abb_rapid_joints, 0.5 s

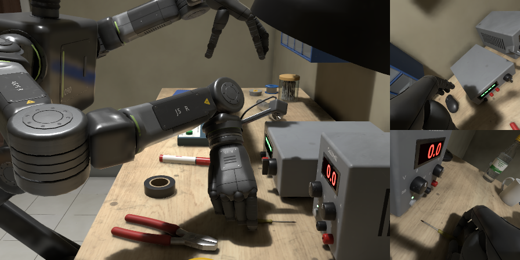R joints 82 46 -78 101 44 -111 132, 550 -314 819, 19 2 -98, 12 -99 0, 3, tips 18 33 107, 19 56 108, 6 45 63, -10 43 56, -22 42 51. L joints 120 14 -79 94 75 -98 78, 504 -23 1066, 0 0 -100, -100 0 0, 96, tips 15 12 123, 21 -106 124, 4 -106 125, -13 -107 122, -28 -104 102. Torso joints 191. Camera 541 -860 1178, -14 93 -33, 99 15 -1
T_ROB_R: MoveAbsJ [82.3,46.5,-77.6,101.1,44.5,-111.0,132.5], vmax, fine, tool0;
T_ROB_R: g_MoveTo 2.6;
T_ROB_R: Set_thumb [18.0,32.7,106.8];
T_ROB_R: Set_index [18.8,55.9,108.5];
T_ROB_R: Set_middle [6.3,44.7,62.7];
T_ROB_R: Set_ring [-10.0,43.0,55.6];
T_ROB_R: Set_little [-21.9,42.0,50.9];
T_ROB_L: MoveAbsJ [119.7,13.5,-78.6,94.0,74.9,-98.4,77.9], vmax, fine, tool0;
T_ROB_L: g_MoveTo 96.0;
T_ROB_L: Set_thumb [15.1,12.0,123.1];
T_ROB_L: Set_index [21.1,-105.7,124.2];
T_ROB_L: Set_middle [4.0,-106.2,125.3];
T_ROB_L: Set_ring [-12.5,-106.9,121.5];
T_ROB_L: Set_little [-28.1,-104.4,102.2];
Set_torso [190.8];

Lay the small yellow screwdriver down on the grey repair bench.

T_ROB_R: MoveAbsJ [90.6,50.1,-81.6,106.4,49.7,-110.3,132.4], vmax, fine, tool0;
T_ROB_R: g_MoveTo 21.1;
T_ROB_R: Set_thumb [17.0,21.2,106.8];
T_ROB_R: Set_index [16.7,71.7,107.5];
T_ROB_R: Set_middle [6.3,43.4,72.9];
T_ROB_R: Set_ring [-9.9,40.3,63.5];
T_ROB_R: Set_little [-21.7,39.5,57.0];
T_ROB_L: MoveAbsJ [119.7,13.5,-78.6,94.1,74.8,-98.4,78.0], vmax, fine, tool0;
